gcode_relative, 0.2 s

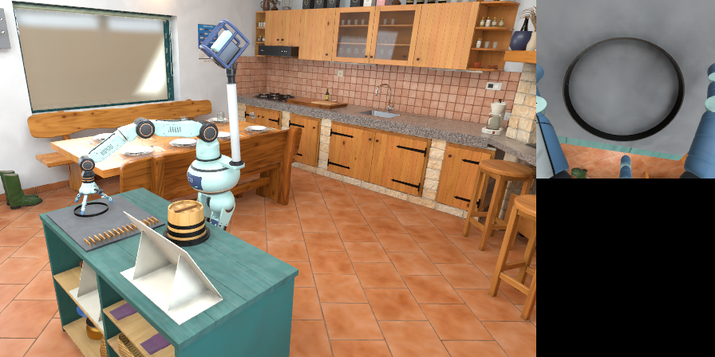R 661 -148 30, 3 0 -100, 98 -20 3, 142, tips 0 -108 128, 95 54 129, -95 55 129. Base. Camera 1343 1824 897, -68 -65 -34, -70 72 3

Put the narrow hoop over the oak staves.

G91 G1 X-0.4 Y-0.2 Z-8.6 A0.3 B1.4 C0.0 S142.1
M100 (thumb) 0.0 6.0 5.0
M100 (index) -6.0 -3.0 4.0
M100 (middle) 6.0 -3.0 4.0
